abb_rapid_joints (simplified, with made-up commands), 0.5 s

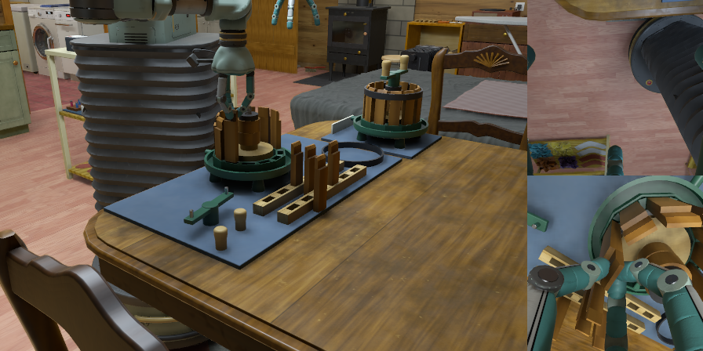R joints 102 77 -104 122 -123 107 120, 366 -399 896, -2 -2 -100, 33 94 -2, 2, tips 0 -13 145, 6 4 144, -4 4 145. L joints 118 44 -99 116 -103 111 -55, 414 197 1044, 0 0 -100, 0 -100 0, 142, tips 0 82 147, 71 -41 147, -71 -41 147. Torso joints 311. Base. Camera 664 -1477 1186, -19 91 -37, 98 20 -1
T_ROB_R: MoveAbsJ [101.9,77.3,-104.1,121.7,-122.9,106.6,119.8], v10, fine, tool0;
T_ROB_R: g_MoveTo 1.6;
T_ROB_R: Set_thumb [0.0,-13.3,145.5];
T_ROB_R: Set_index [5.8,4.3,144.3];
T_ROB_R: Set_middle [-4.0,4.3,145.2];
T_ROB_L: MoveAbsJ [118.4,44.1,-99.4,116.0,-103.1,110.6,-55.4], v10, fine, tool0;
T_ROB_L: g_MoveTo 142.1;
T_ROB_L: Set_thumb [0.0,82.0,146.6];
T_ROB_L: Set_index [71.1,-41.0,146.5];
T_ROB_L: Set_middle [-71.1,-41.0,146.5];
Set_torso [310.6];
Set_base [0.0,0.0,0.0];

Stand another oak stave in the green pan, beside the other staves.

T_ROB_R: MoveAbsJ [97.7,77.0,-104.7,121.5,-123.8,101.7,122.5], v60, fine, tool0;
T_ROB_R: g_MoveTo 36.4;
T_ROB_R: Set_thumb [0.0,16.0,125.5];
T_ROB_R: Set_index [-25.9,-15.6,112.1];
T_ROB_R: Set_middle [28.1,-16.7,111.0];
